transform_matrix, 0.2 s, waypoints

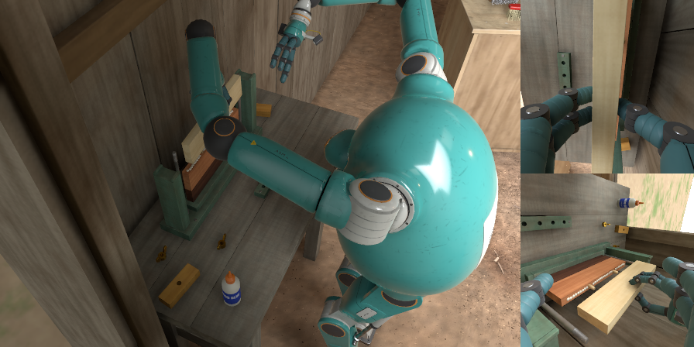R 413 -211 328, 1 80 -60, -8 60 80, 110, tips 0 -64 145, 12 63 147, -12 63 146. L 533 -23 287, -5 -1 -100, 100 1 -5, 15, tips 0 15 144, 12 -17 146, -12 -17 146. Base. Camera -11 824 1162, 28 -60 -75, -91 -42 0
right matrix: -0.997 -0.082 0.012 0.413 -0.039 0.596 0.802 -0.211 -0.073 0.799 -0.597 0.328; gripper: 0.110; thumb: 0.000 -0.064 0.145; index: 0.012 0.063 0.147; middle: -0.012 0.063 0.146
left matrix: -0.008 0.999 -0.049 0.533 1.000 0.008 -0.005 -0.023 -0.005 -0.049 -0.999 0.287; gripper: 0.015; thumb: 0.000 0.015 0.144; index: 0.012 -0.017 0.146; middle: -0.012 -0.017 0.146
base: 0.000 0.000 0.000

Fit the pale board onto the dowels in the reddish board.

right matrix: -0.999 -0.044 -0.004 0.412 -0.030 0.606 0.795 -0.213 -0.033 0.794 -0.607 0.328
left matrix: -0.007 0.999 -0.044 0.543 0.999 0.009 0.032 -0.023 0.032 -0.044 -0.999 0.276; gripper: 0.000; thumb: 0.000 -0.020 0.123; index: 0.012 0.015 0.130; middle: -0.012 0.015 0.129
